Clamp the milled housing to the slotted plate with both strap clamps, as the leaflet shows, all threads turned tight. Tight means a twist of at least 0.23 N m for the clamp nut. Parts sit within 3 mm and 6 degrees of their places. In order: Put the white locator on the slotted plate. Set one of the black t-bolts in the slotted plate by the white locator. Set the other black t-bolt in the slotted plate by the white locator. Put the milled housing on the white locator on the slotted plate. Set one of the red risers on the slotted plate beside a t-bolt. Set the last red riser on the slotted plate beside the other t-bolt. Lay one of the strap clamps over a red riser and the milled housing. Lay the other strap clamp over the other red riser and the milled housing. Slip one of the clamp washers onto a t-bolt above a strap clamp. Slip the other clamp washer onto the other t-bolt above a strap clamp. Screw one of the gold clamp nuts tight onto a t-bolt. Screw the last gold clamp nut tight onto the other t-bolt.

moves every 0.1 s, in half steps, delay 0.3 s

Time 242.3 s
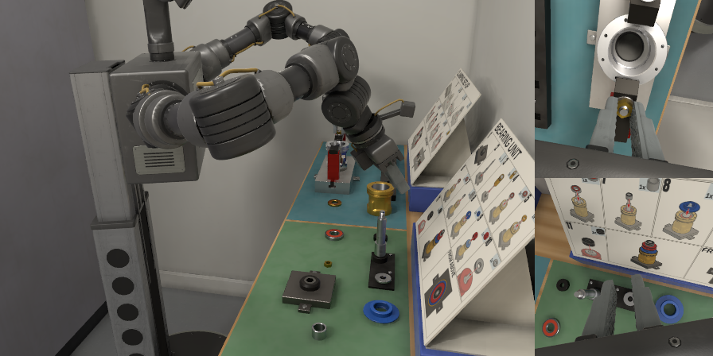C523 R563596460554584510519500402018e486543408 L556618629500600500406500534016e508527662

hold
hold
hold
hold
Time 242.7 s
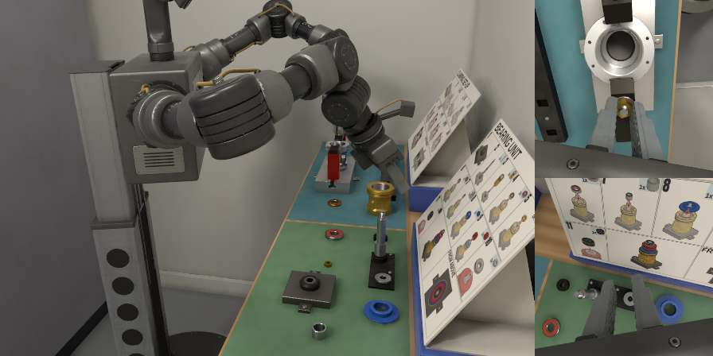C523 R563596460554584510519500402018e486543408 L556618629500600500413500548016e508526662

L501502502500508500500
L501502502500520500500
L501502502500528500500
L501500502500528500500
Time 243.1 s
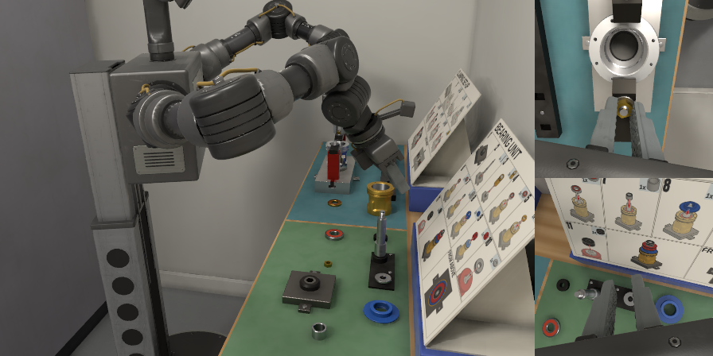C523 R563596460554584510519500402018e486543408 L556618629500600500411500545016e508526662

L501500502500520500500
hold
hold
L501500502500502500510
